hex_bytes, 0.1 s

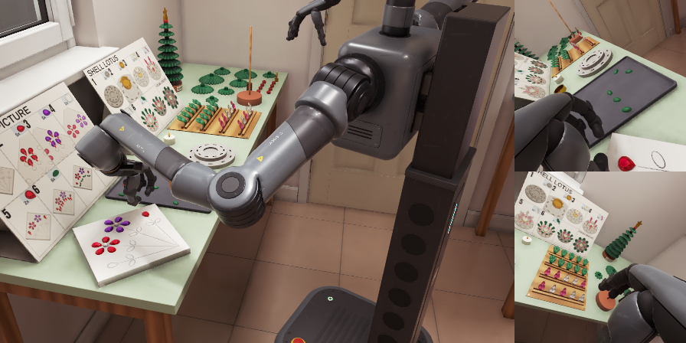R 170 359 1471, 0 100 -1, -83 0 55, 96, tips 17 -13 122, 29 106 123, 6 107 125, -18 107 121. L -273 643 951, 8 100 -1, -23 1 -97, 9, tips 17 -29 107, 25 -64 109, 6 -44 75, -13 -40 66. Camera 1455, 1 50 86, 100 -3 0

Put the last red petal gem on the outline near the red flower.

800800800800800800000800800800800800800800800800800800800800800800800800800E8D800800800800800800800800800800800800
